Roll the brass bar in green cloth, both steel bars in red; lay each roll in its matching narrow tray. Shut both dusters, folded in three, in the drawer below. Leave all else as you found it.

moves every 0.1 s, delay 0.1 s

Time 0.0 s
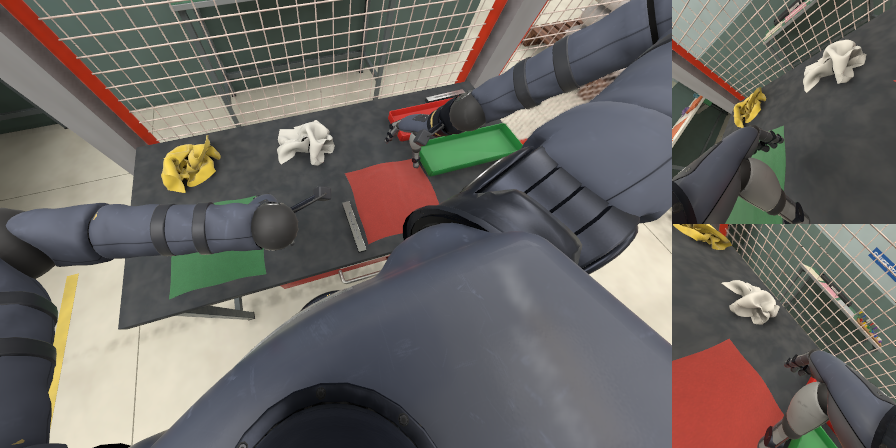C567 R547624364500600500442500581096t515488623i521606624m504606625r487607622l472604602e602513318 L463625307500600500559500419096t515512623i521394624m504394625r487393622l472396602e400560270 E464566

hold
E510497
E535491
E569482
E599474
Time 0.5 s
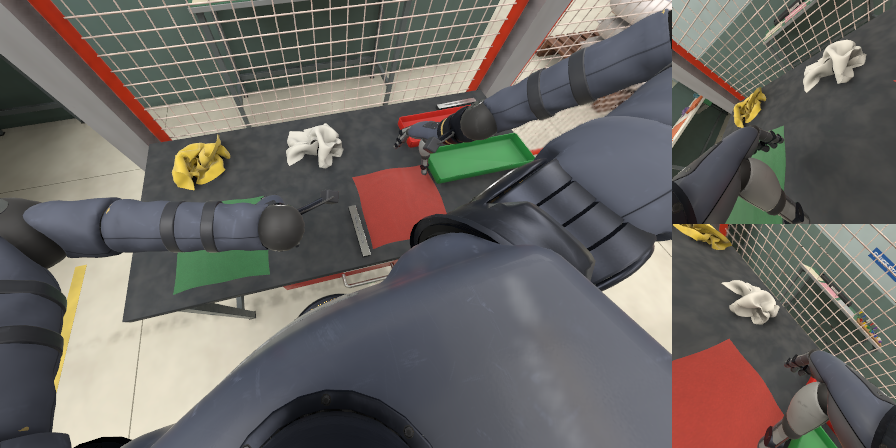C565 R563625356500600500452500588096t515488623i521606624m504606625r487607622l472604602e612514303 L473625310500600500548500412096t515512623i521394624m504394625r487393622l472396602e406561281 E472564

E615470
E613470
E593475
E559484
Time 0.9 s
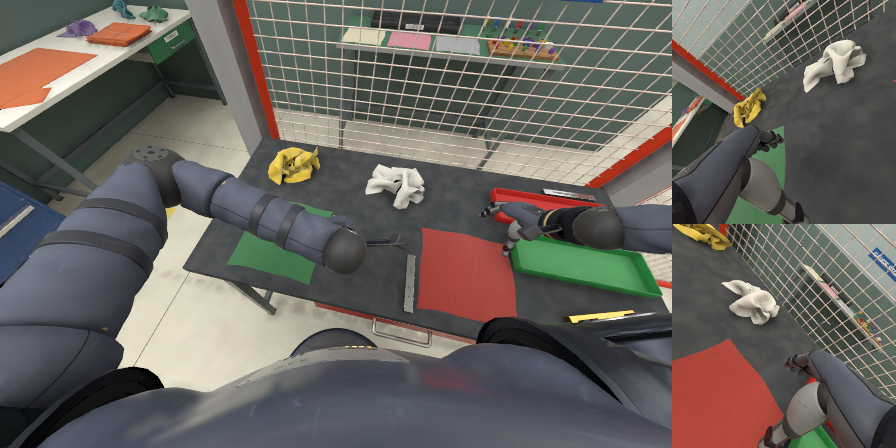C558 R612627310500600500498500600096t515488623i521606624m504606625r487607622l472604602e631516241 L511627311500600500502500400096t515512623i521394624m504394625r487393622l472396602e438563316 E499557

hold
hold
hold
hold
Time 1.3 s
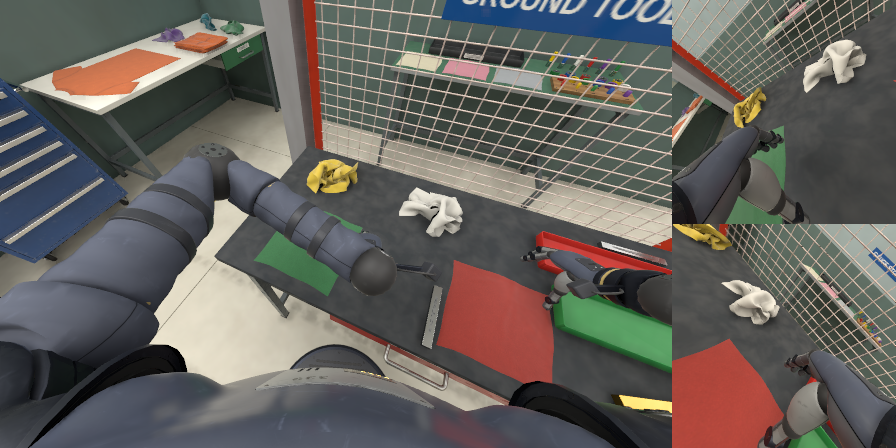C556 R620628298500600500508500600096t515488623i521606624m504606625r487607622l472604602e631516227 L519628309500600500492500400096t515512623i521394624m504394625r487393622l472396602e447564322 E505555

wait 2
E499499
E484492
E458479
E433467
E426463
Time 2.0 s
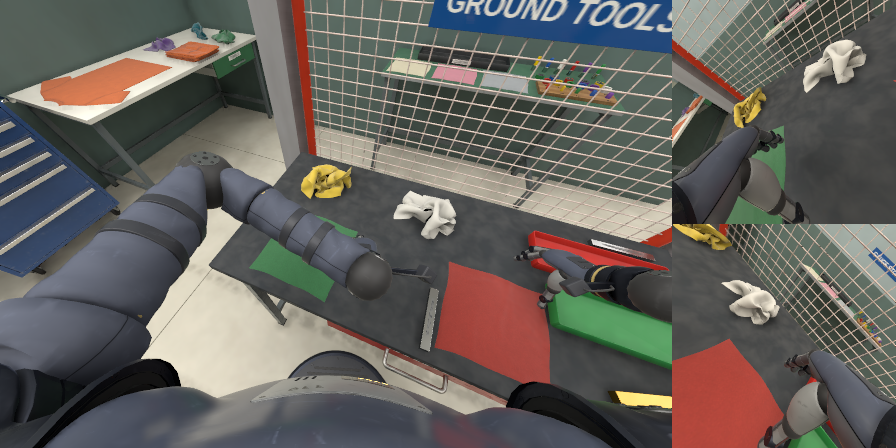C554 R615628305500600500502500600096t515488623i521606624m504606625r487607622l472604602e631517235 L514628310500600500498500400096t515512623i521394624m504394625r487393622l472396602e441564318 E501553

E442471
hold
hold
hold
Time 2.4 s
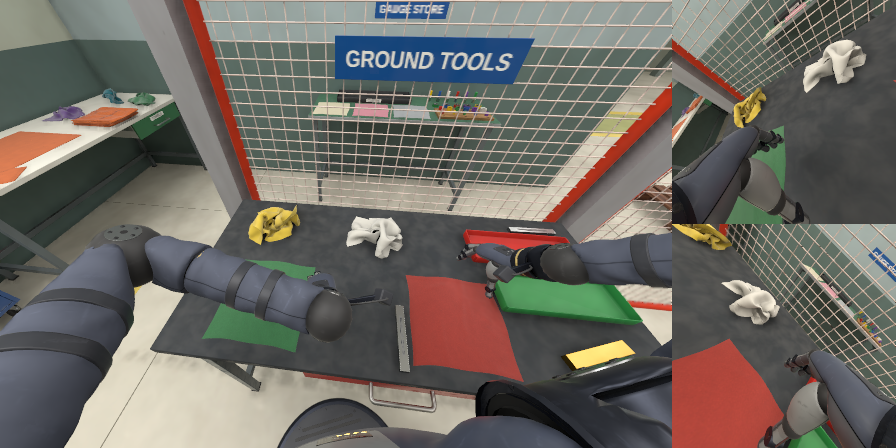C546 R590631332500600500475500597096t515488623i521606624m504606625r487607622l472604602e625520269 L492631309500600500525500403096t515512623i521394624m504394625r487393622l472396602e420567297 E486545

hold
hold
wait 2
B495500500
B482500500
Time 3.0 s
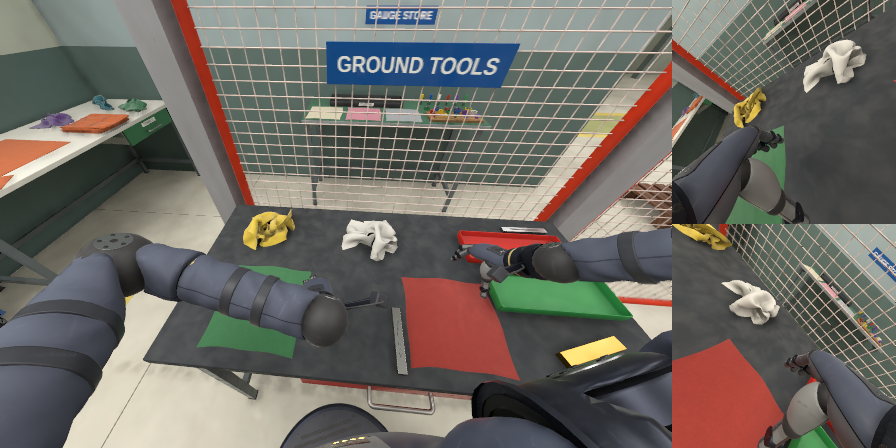C546 R590631332500600500474500597096t515488623i521606624m504606625r487607622l472604602e625520269 L491631309500600500526500403096t515512623i521394624m504394625r487393622l472396602e420567295 E485545

B467500500
B457500500
B457500500
B465500500
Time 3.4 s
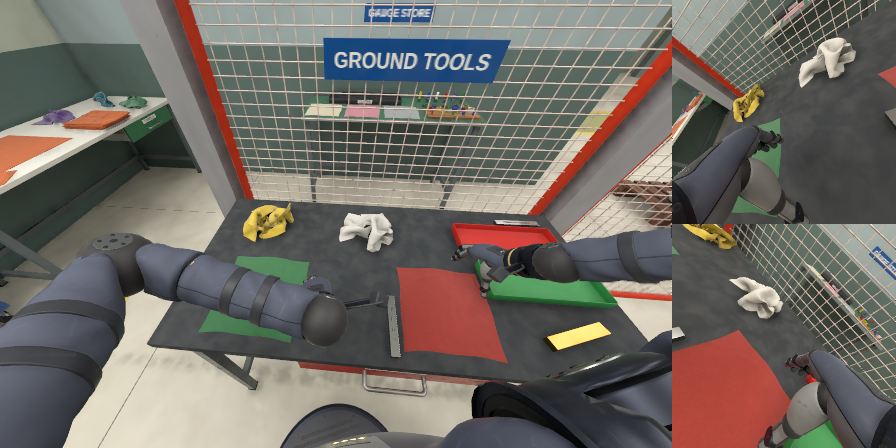C546 R590631333500600500474500597096t515488623i521606624m504606625r487607622l472604602e625520268 L491631309500600500526500403096t515512623i521394624m504394625r487393622l472396602e420567294 E485545

B479500500
hold
hold
hold
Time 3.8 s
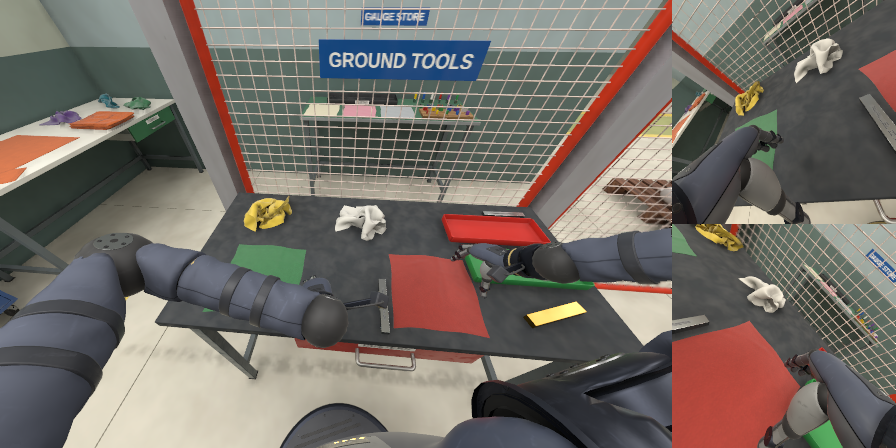C546 R590631333500600500474500597096t515488623i521606624m504606625r487607622l472604602e625520270 L491631309500600500526500403096t515512623i521394624m504394625r487393622l472396602e419567296 E485545

hold
hold
hold
hold
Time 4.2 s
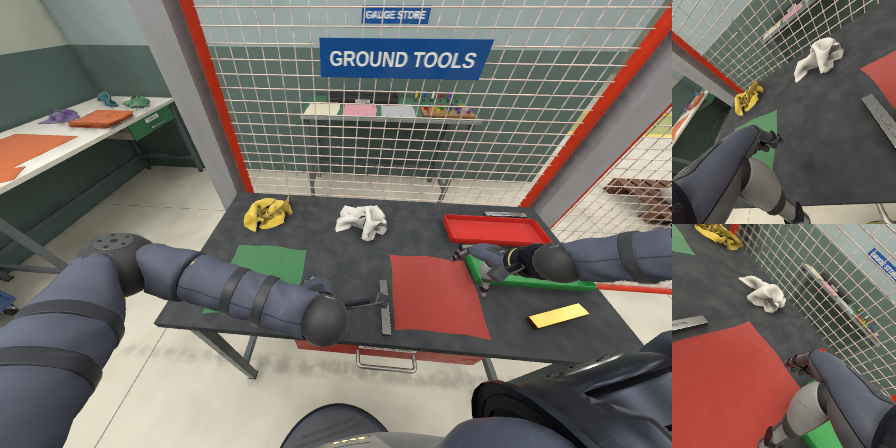C546 R590631333500600500474500597096t515488623i521606624m504606625r487607622l472604602e625520270 L491631309500600500526500403096t515512623i521394624m504394625r487393622l472396602e419567296 E485545

hold
hold
hold
R513499497t500508501i500492501m500492500r500492500l500494503 L488498504500502500500t500492501i500508501m500508500r500508500l500506503
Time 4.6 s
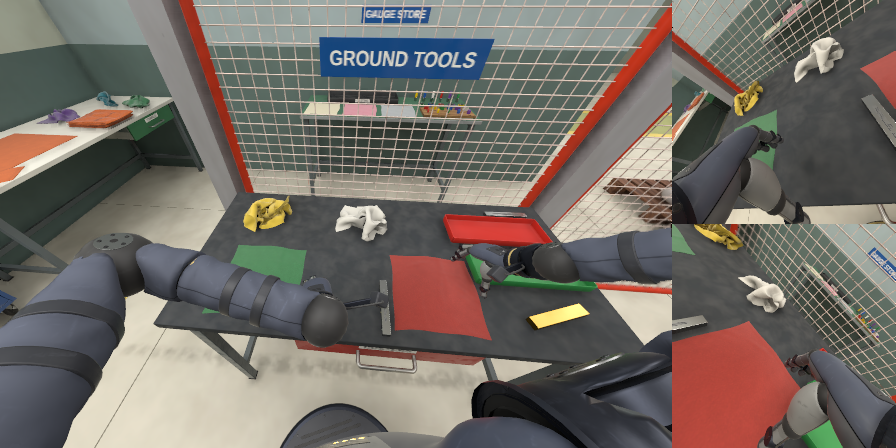C546 R590631332500600500474500597096t515488623i521606624m504606625r487607622l472604602e625520269 L491631309500600500526500403096t515512623i521394624m504394625r487393622l472396602e419567296 E485545

R527499496t500512501i500488501m500488500r500488500l500491505 L474498510500504500500t500489501i500512501m500512500r500512500l500509505
R536499496t500512501i500487501m500488500r500488500 L463497513500505500500t500488501i500513501m500512500r500512500
R541499494t500512500i500489500m500488500r500488500l501494503 L457497514500506500500t500488500i500511500m500512500r500512500l501506503e453482480
R542499492500501500500t500504500i500498500m500499500r500494500l501495502 L455497514500506500500t500488500i500512500m500512500r500512500l501508503e454481476
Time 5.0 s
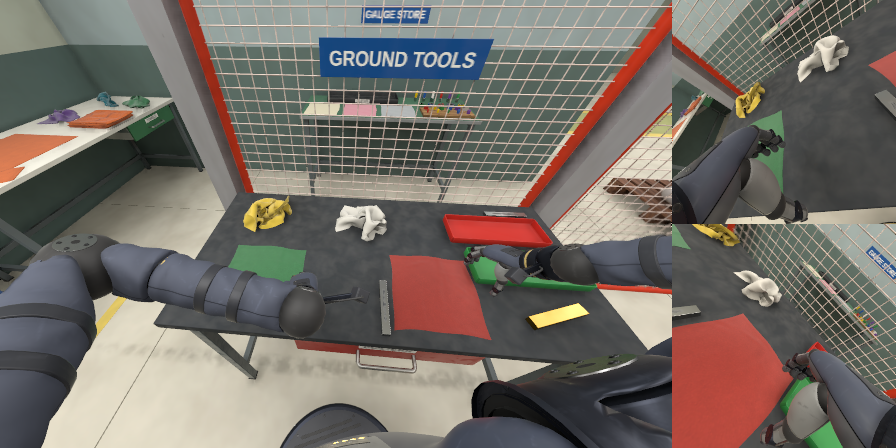C546 R602631331500600500474500597078t515500624i521593626m504594625r488595622l472596607e627520261 L479630313500600500520500402079t515500624i521407626m504406625r488405622l472404607e403561289 E485545

R541499492t500516500i500492500m500496500r500494500l501493502 L455496513500506500500t500487500i500511500m500512500r500512500l501510502e454483471
R540500492t500502500i500501500m500499500l500496502 L455496512500507500500t500487500i500511500m500512500r500512500l500511501e456484467
R538500492t501514500i500493500m500494500l500497501 L455497511501507500500t500489500i500512500m500512500r500512500l500512500e461486465
R535500492t500496500i500500499m500497500 L455498509500506500500t500490500i500505500m500507500r500506500l500511500e464489463
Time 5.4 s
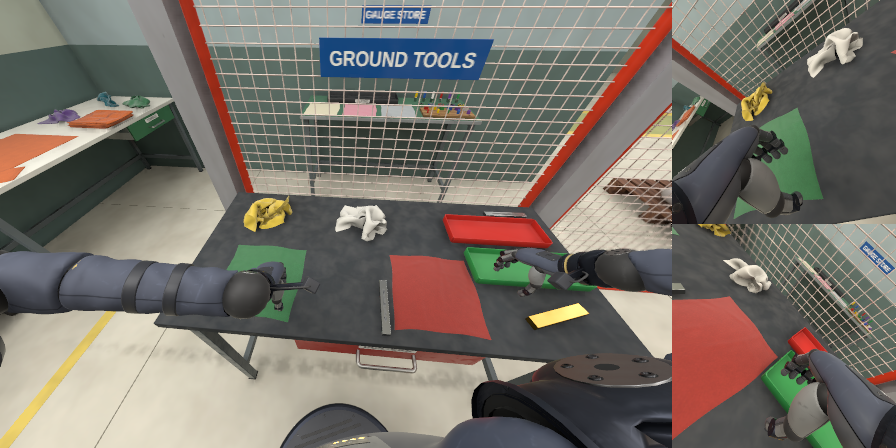C546 R620631328499600500475500597063t515510625i521587626m504590625r488587622l473590609e629523253 L458629319500600500510500400050t515485624i521421626m504421625r488420622l473416609e383554275 E485545

R533500492500501499500t500505500i500497500 L454498507500506500500t500498500i500506500m500505500r500505500l500506500e468488462
R530500492t499493500i500502500m500499500 L454498505500507500500t500498500m500503500r500503500l500504500
R529501492i500501500 L454498504500508500500m500501500
R528503491 L453498504500508500500t500489498i500506499m500503499
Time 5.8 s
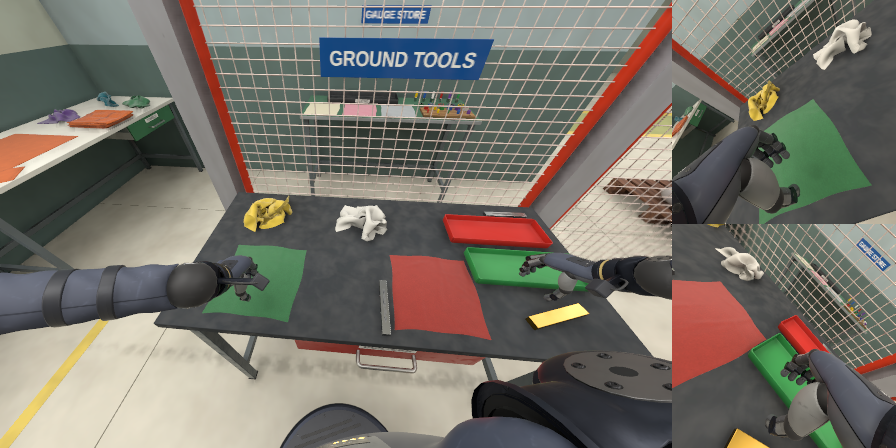C546 R633631324500600500476500597059t515512625i521585625m504587625r488587622l473589609e630525249 L441628322500600500500500400038t515480624i521428626m504427625r488427622l473425609e373551262 E485545

R526505490 L454498503500509500500t500497500i500502500m500501500e483489463
R525507489 L454498503500509500500t499500500i500499500
R524509489 L453499504500508500500t500504501e489496468
R522510489500501500500 L453499504500508500500e491503470
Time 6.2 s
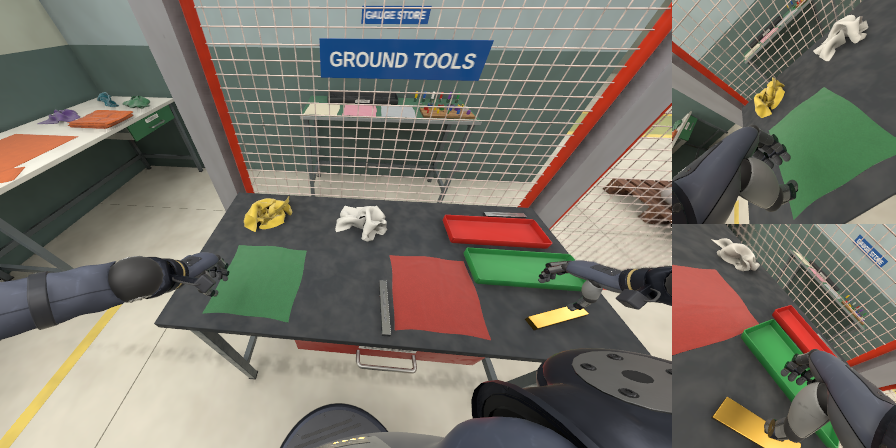C546 R647634319500600500476500597064t514507625i521586625m504587625r488587622l473589609e632531246 L417628323500600500485500401032t515476624i521430625m504429625r488428622l473426609e364547242 E485545

R519510489 L455499503500509500500e493505474
R515509490 L462499503500508500500
R510507493 L472499502501505500500
R505504496 L485499501501503501500
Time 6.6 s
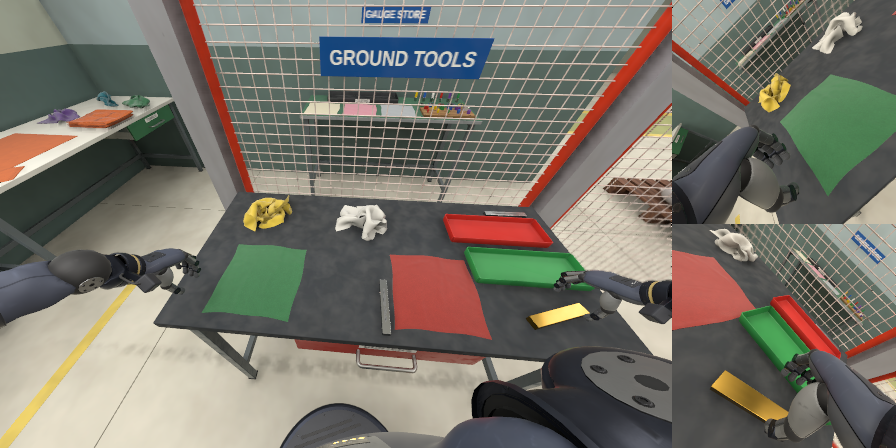C546 R654637315500600500476500597064t514507625i521586625m504587625r488587622l473589609e633534246 L399626325501600500474500403034t515478625i521429626m504429625r488428622l473426609e362547234 E485545

R502501499
hold
hold
hold
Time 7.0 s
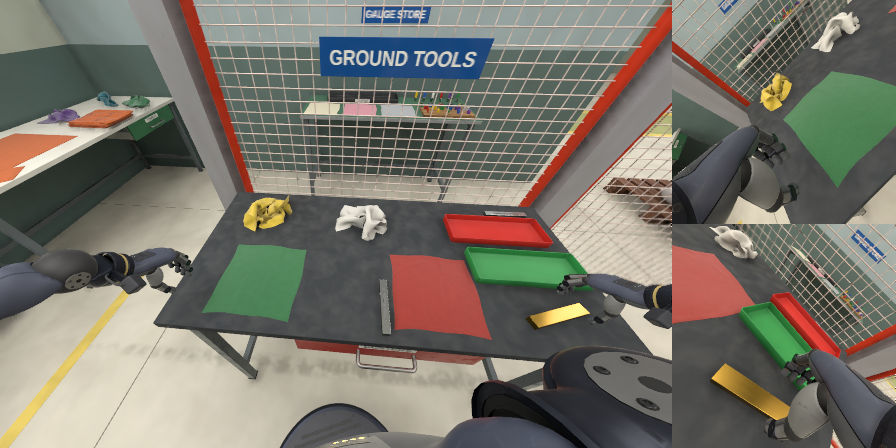C546 R655638314500600500476500597064t514507625i521586625m504587625r488587622l473589609e633534245 L397626325500600501472501404034t515478625i521429626m504429625r488428622l473426609e362547233 E485545

hold
hold
L500501499499500500500
hold
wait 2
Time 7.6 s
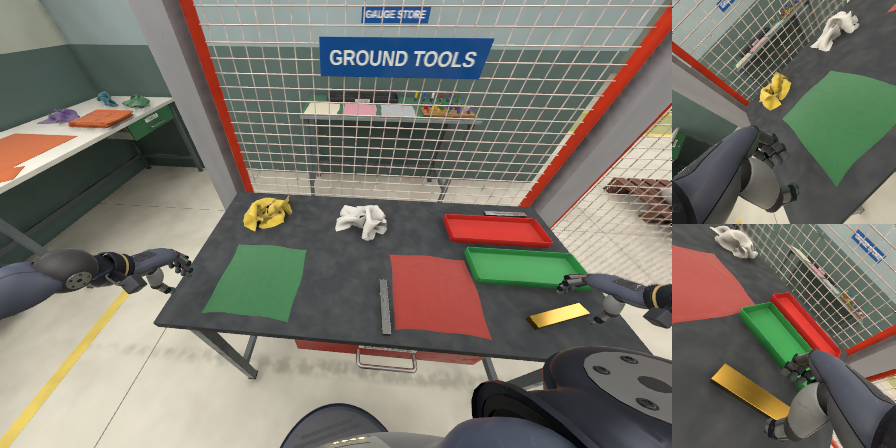C546 R655638314500600500476500597064t514507625i521586625m504587625r488587622l473589609e633534245 L397627325500600500472500404034t515478625i521429626m504429625r488428622l473426609e362547233 E485545

R497504498t501504500i500494500m500495500r500495500l500496500
R494509497
R492513497m500495500r500495500l500496500
R493516497t500504500i500497500m500496500r500496500l500497500
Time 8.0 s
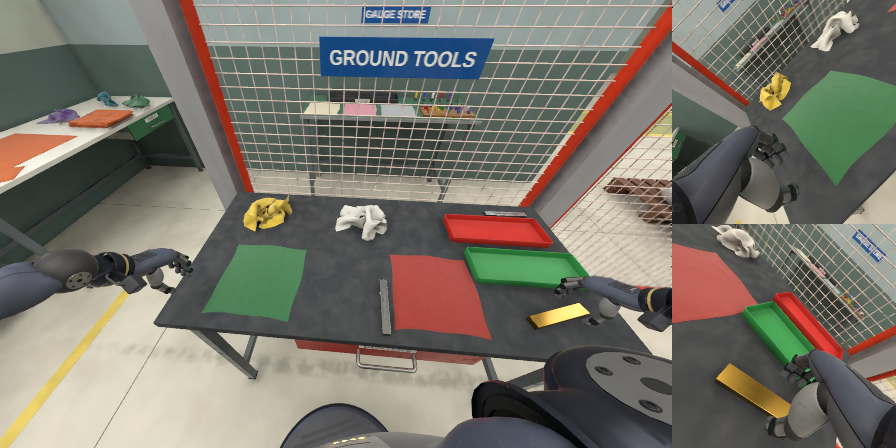C546 R653640314500600500477500597056t515510625i521581625m504582625r488583622l473585609e633535245 L397627325500600500472500404034t515478625i521429626m504429625r488428622l473426609e362547234 E485545

R495518499
R498518499i500498500m500499500
R500515499t500510499i500494500m500497499
R500511500t500503500i500498500m500499500
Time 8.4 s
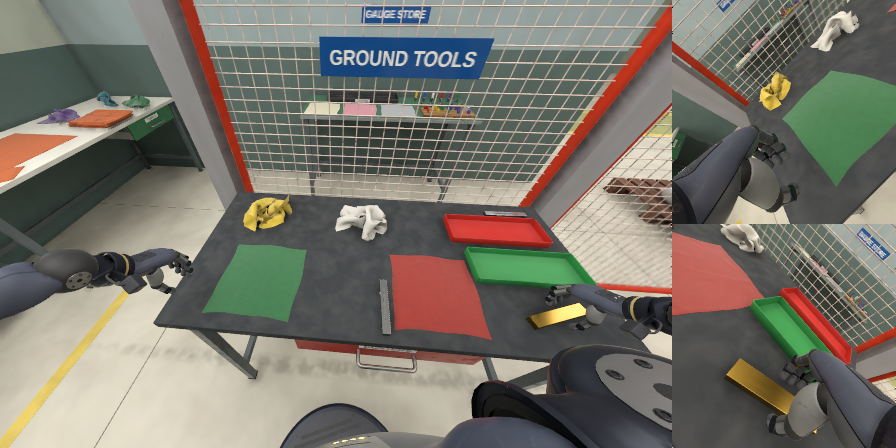C546 R652648313500600500476500597051t515513625i521579625m504580625r488580622l473582610e634540246 L397627325500600500472500404034t515478625i521429626m504429625r488428622l473426609e362547233 E485545

R499506500t500499500i500501500m500501500 L500500500
Rt500496500m500501500
Rm500501500
Ri500501500
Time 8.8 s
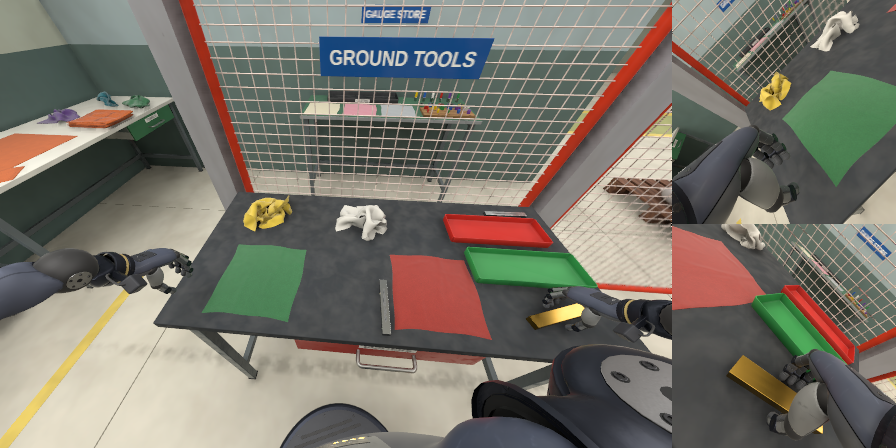C546 R651650313500600500477500597049t515515624i521579625m504579625r488580622l473582610e634542247 L397627325500600500472500404034t515478625i521429626m504429625r488428622l473426609e362547234 E485545

Rt500504500i500496500m500496500r500496500l500497500
Rt500505500i500495500m500495500r500495500
Rt500505500m500495500r500495500l500497500
Rt500504500i500495500m500495500r500495500l500497500
Rt500504500i500495500m500495500r500495500l500496500
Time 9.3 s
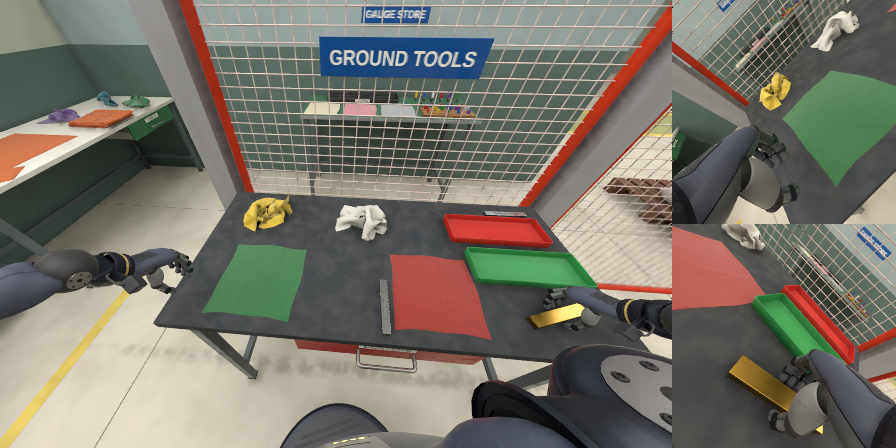C546 R651650313500600500476500597040t515519624i521574625m504574625r488575622l473579610e634542247 L397627325500600500472500404034t515478625i521429626m504429625r488428622l473426609e362547234 E485545

Rt500504500m500495500r500495500
Rt500504500i500495500m500495500r500495500l500496500
Rt500504500i500495500m500495500r500495500l500496500
Rt500504500i500500501m499500500r500495500l500496500
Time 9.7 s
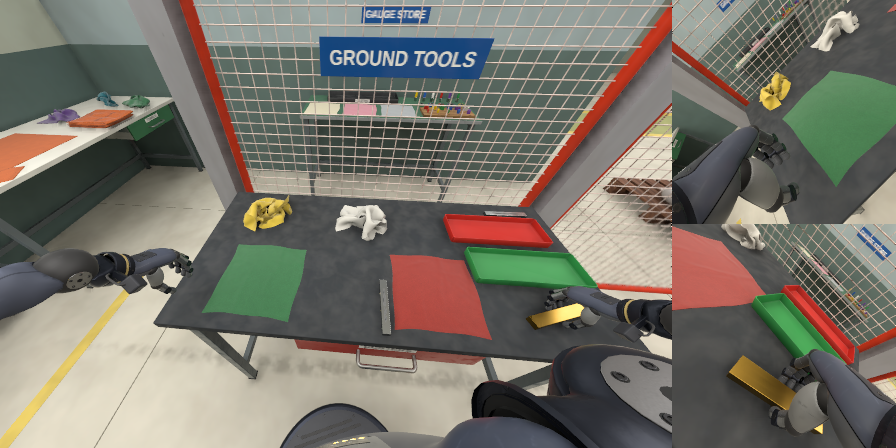C546 R651650313500600500477500597031t515523624i521569625m504569625r488569622l473574609e634542247 L397627325500600500472500404034t515478625i521429626m504429625r488428622l473426609e362547234 E485545

Rt500501500i500499500m500499500r500499500l500494500
Rt501514497i500493498m500497499r500498499l500493500
Rt502526491i499485495m501492497r500496499
Rt503534486i499481493m500490496r500494498
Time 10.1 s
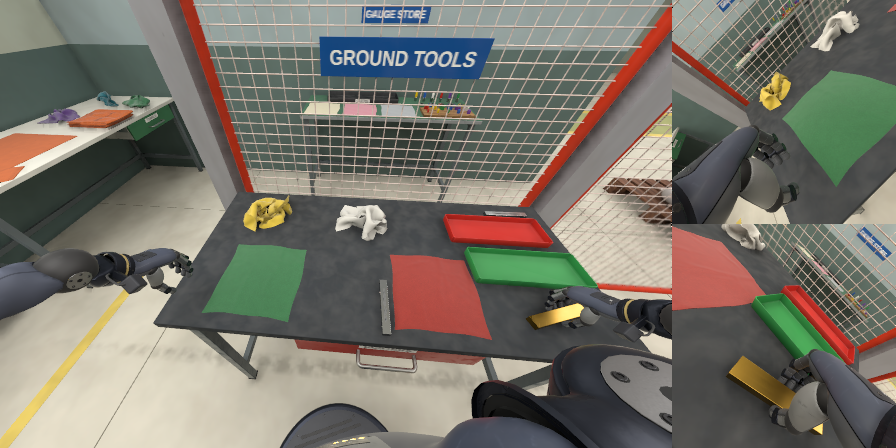C546 R651650313500600500476500597029t515524625i521568626m504569626r487568622l473568610e634542247 L397627325500600500472500404034t515478625i521429626m504429625r488428622l473426609e362547234 E485545

Rt503533487m500490496
Rt503533487i500480494m500489496l500498500
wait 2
R500492500
R500484500
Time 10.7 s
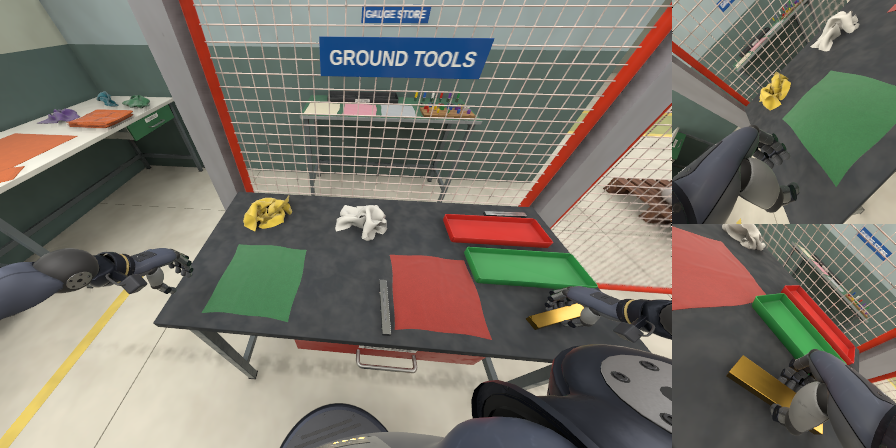C546 R651650313500600500476500597026t515526624i522567626m504568625r487568622l472564610e634541247 L397627325500600500472500404034t515478625i521429626m504429625r488428622l473426609e362547233 E485545

R499477501
R497472501
R494474503500501500500
R490480506
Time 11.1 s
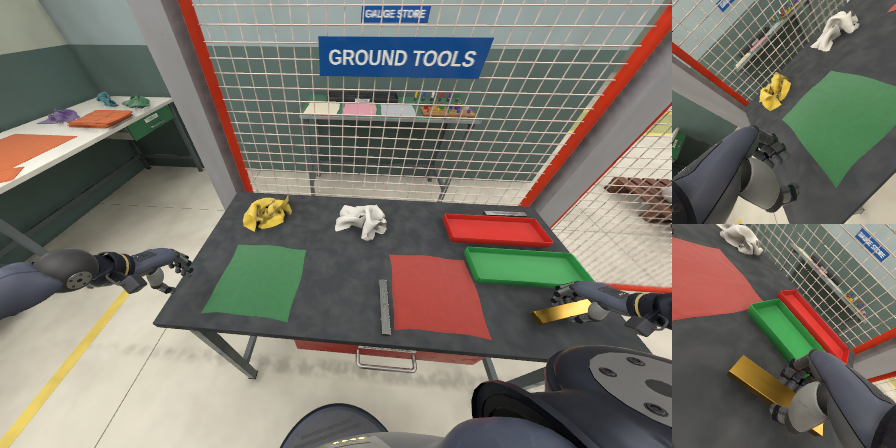C546 R651643313500600500476500597026t516526624i522567626m504567625r487567622l472564610e632536245 L397626325500600500472500404034t515478625i521429626m504429625r488428622l473426609e362547233 E485545

R480484512500501500500
R471485518501502500500
R461487522
R456488523500501500500
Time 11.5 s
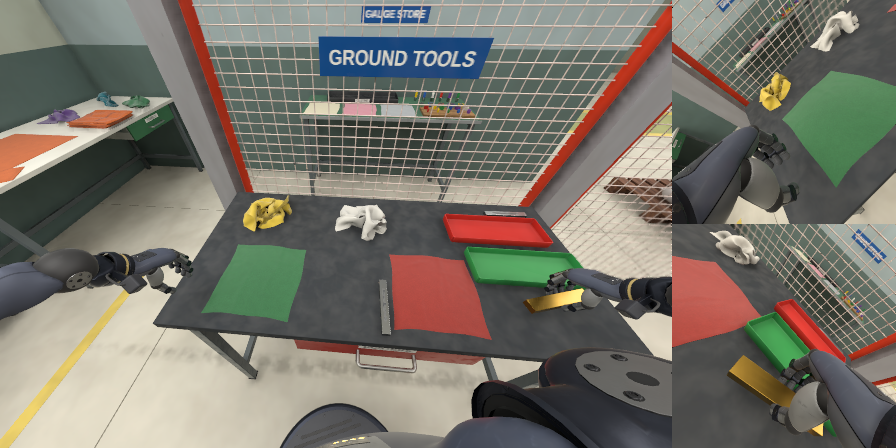C546 R643636319500600500479500598026t516526624i522567626m504567625r487567621l472564610e631529246 L397626325500600500472500404034t515478625i521429626m504429625r488428622l473426609e362547233 E485545

R454490523500502500500
R455492522
R457493520500501500500
R459494518500502500500
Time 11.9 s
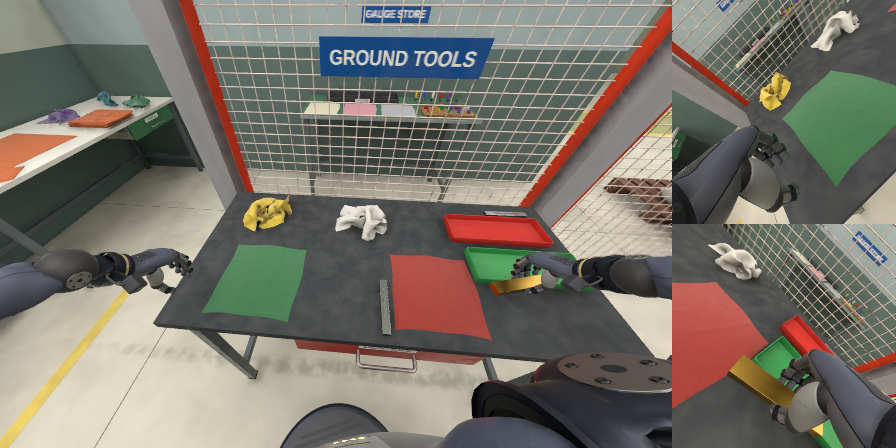C546 R621633330500600500481500598026t516526624i522567626m504567625r487567621l472564610e628523258 L397627325500600500472500404034t515478625i521429626m504429625r488428622l473426609e362547233 E485545

R458495518501502501500
R456495519501502500500
R455494519501502500500e490496532
R454495518e489498532
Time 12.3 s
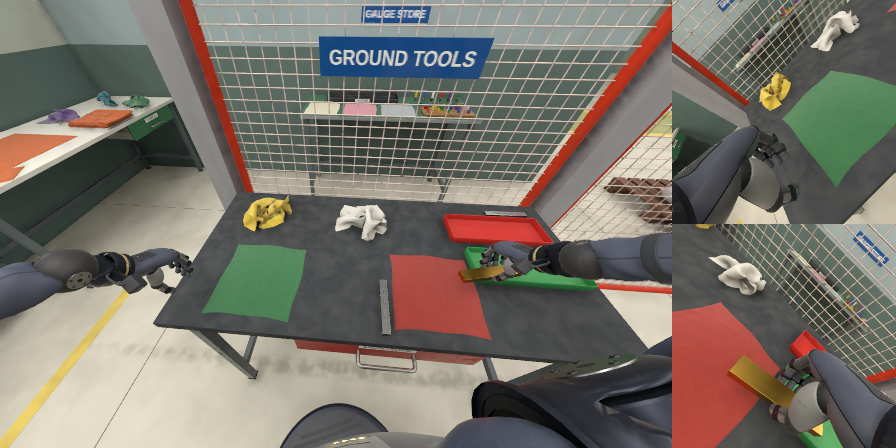C546 R602632338500600500485500599026t516526624i522567626m504567625r487567621l472564610e625521271 L397627325500600500472500404034t515478625i521429626m504429625r488428622l473426609e362547233 E485545

R453495518501501500500t501533487m501490497r501495499
R453495516500502500500
R453494513501502501500
R452495511501502501500e491512525
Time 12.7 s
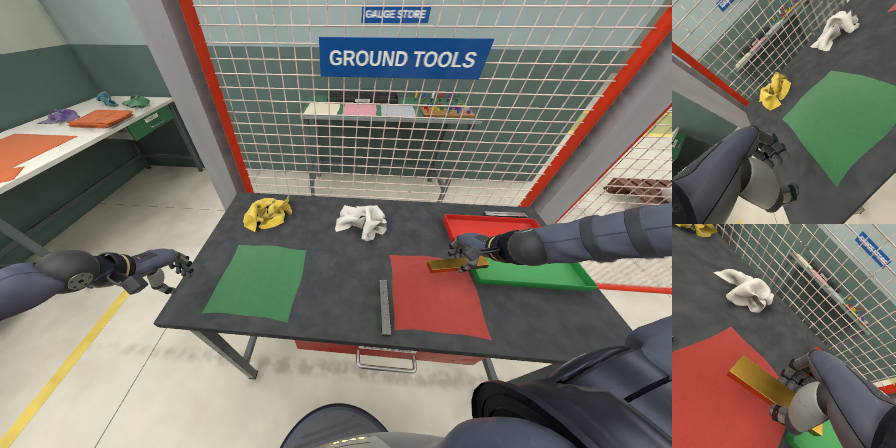C546 R582633345500600499487501599026t516526624i522567626m504567625r488567622l472564610e620524284 L397627324500600500472500404034t515478625i521429626m504429625r488428622l473426609e362547233 E485545

R452495509501502500500e485510530
R453495506e481506531
R452495505501502501500e475503533
R455495504501502501500e472500532
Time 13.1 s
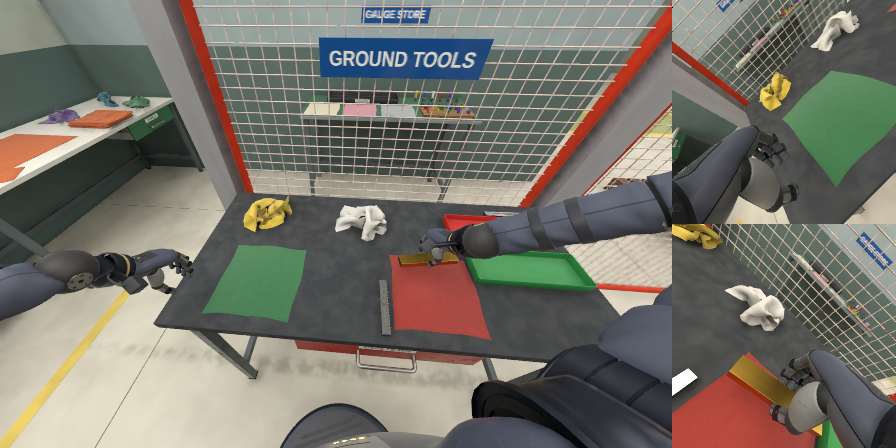C546 R562633348501600500490500600026t516526624i522567626m504567625r488567622l472564610e612527298 L397627325500600500472500404034t515478625i521429626m504429625r488428622l473426609e362547233 E485545

R471496501
R490496500
hold
hold
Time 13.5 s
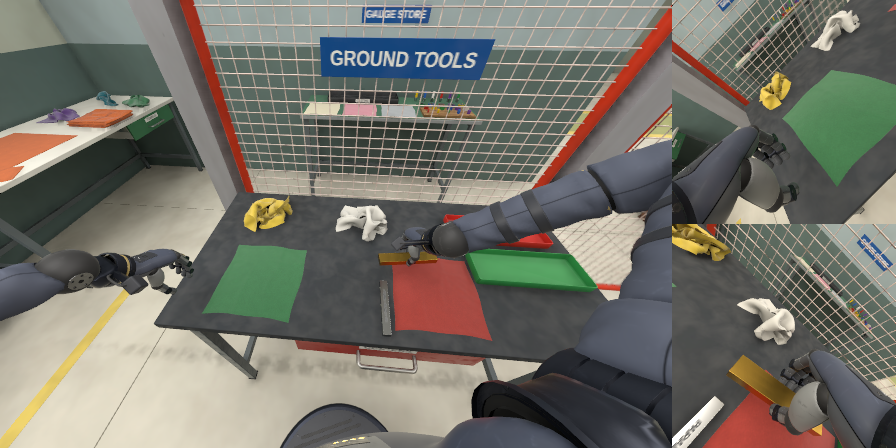C546 R552632349500600500492500600026t516526624i522567626m504567625r488567622l472564610e608527303 L397628324500600500472500404034t515478625i521429626m504429625r488428622l473426609e363547233 E485545

hold
hold
R498496500
hold
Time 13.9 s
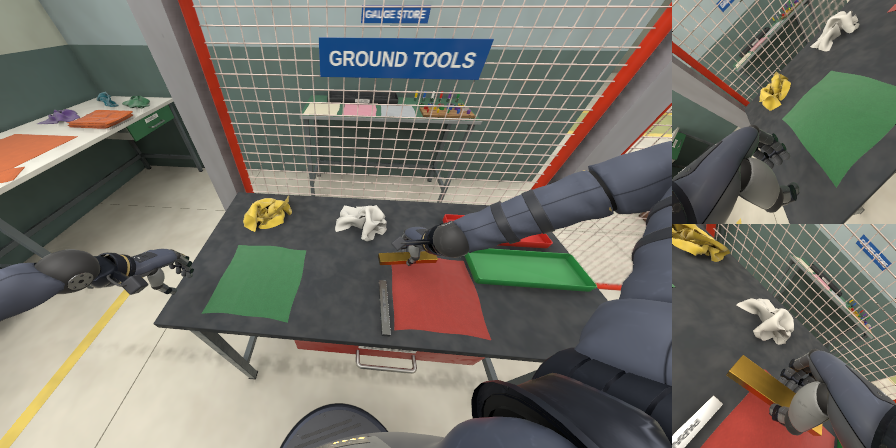C546 R552632349500600500492500600026t516526624i522567626m504567625r488567622l472564610e607527303 L397627324500600500472500404034t515478625i521429626m504429625r488428622l473426609e362547233 E485545

R500496499
hold
hold
R479497501500501500500
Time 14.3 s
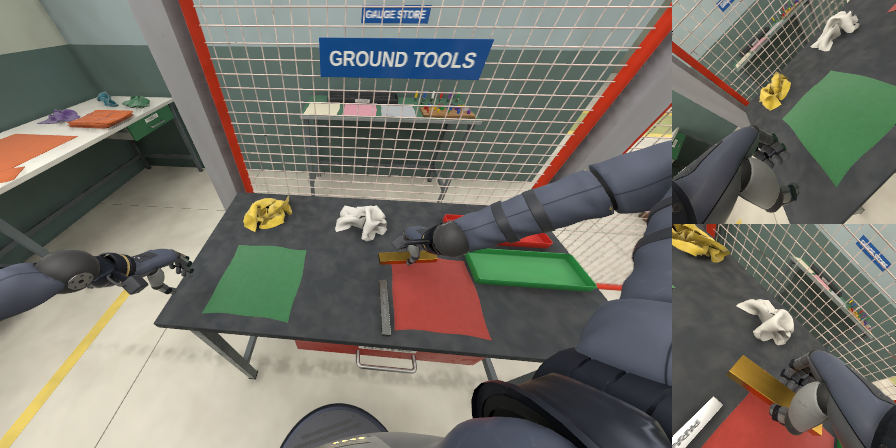C546 R552632349500600500492499600026t516526624i522567626m504567625r488567622l472564610e607527303 L397627325500600500472500404034t515478625i521429626m504429625r488428622l473426609e362547234 E485545

R459497502500503500500
R450498502
R449499502500502500500e451499530
R451498501500503500500
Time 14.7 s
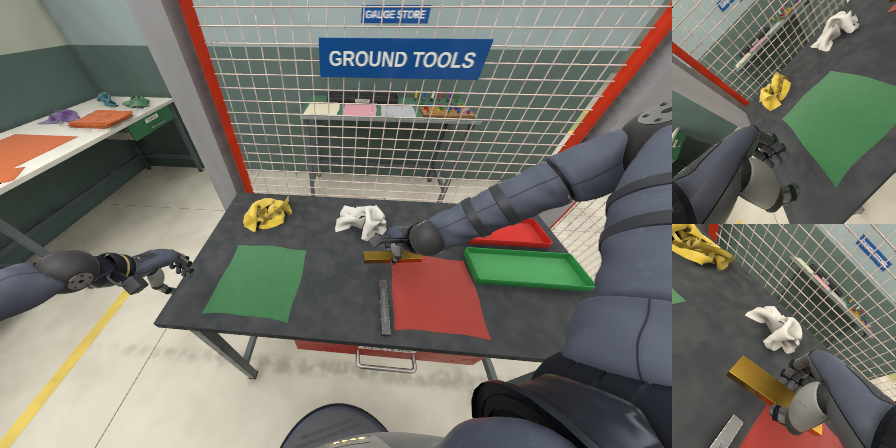C546 R538632350500600500494500600026t516526624i522567626m504567626r488567622l472564610e595527313 L397627325500600500472500404034t515478625i521429626m504429625r488428622l473426609e362547233 E485545

R455497501
R470497500500501500500
R488496500
hold
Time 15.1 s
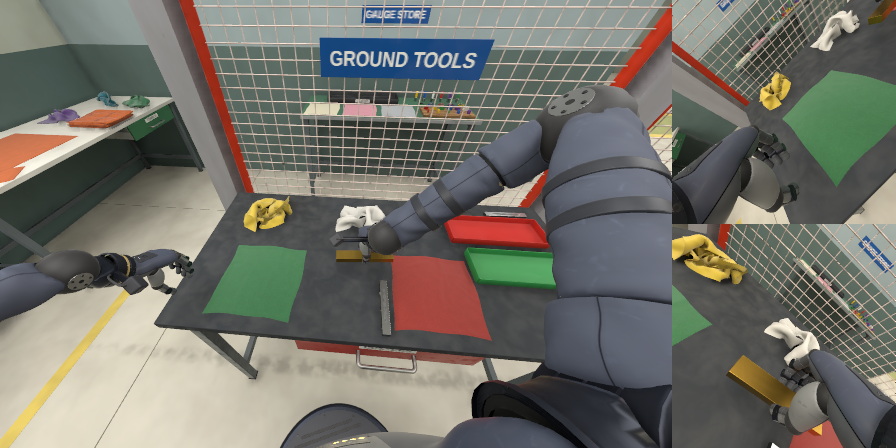C546 R519633351501600500498500600026t516526624i522567626m504567626r488567622l472564610e576527322 L397628325500600500472500404034t515478625i521429626m504429625r488428622l473426609e363547233 E485545

hold
hold
hold
R504484497e515498493
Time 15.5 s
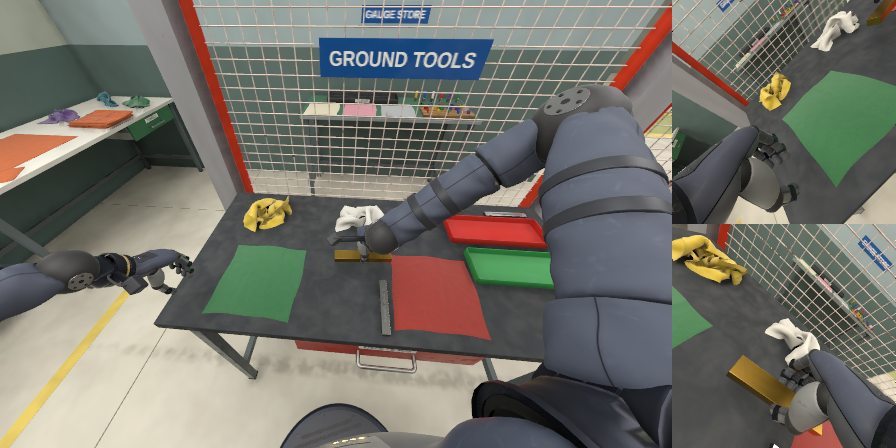C546 R518632351500600500498500600026t516526624i522567626m504567626r488567622l472564610e576527322 L397627325500600500472500404034t515478625i521429626m504429625r488428622l473426609e362547234 E485545

R508470495e526491486
R510465494500500501500e523482483
R509468494t500533487i498480493r501494498e516479484
R505479496
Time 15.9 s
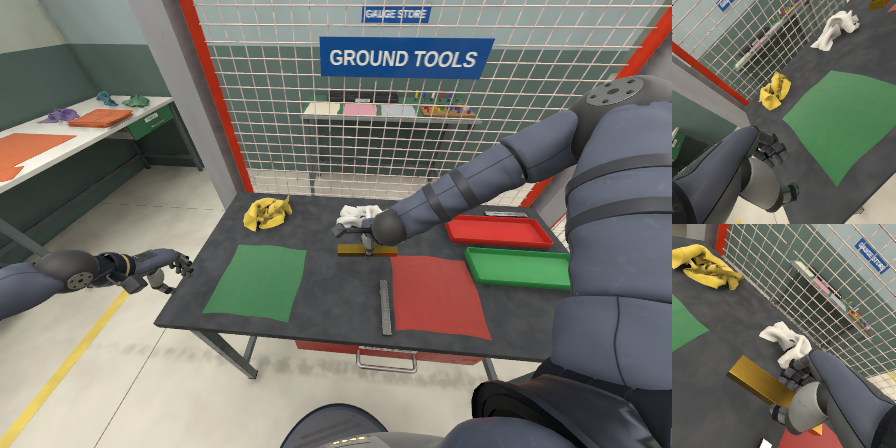C546 R522621349499600500498500600026t516526624i522567626m504567626r488567622l472564610e586521316 L397627325500600500472500404034t515478625i521429626m504429625r488428622l473426609e362547233 E485545

hold
hold
hold
R500497499
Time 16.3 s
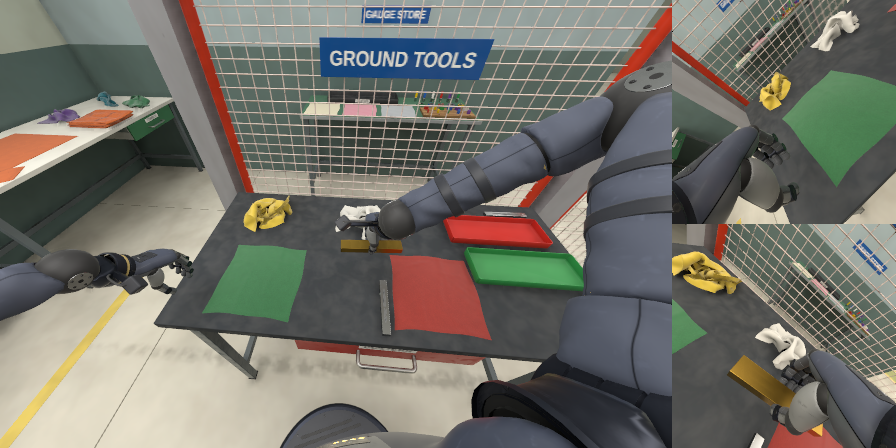C546 R523618349500600500498500600026t515526624i520567626m504567626r488567622l472564610e587520315 L397627324500600500472500404034t515478625i521429626m504429625r488428622l473426609e362547233 E485545

hold
R500497498
R500497498
hold
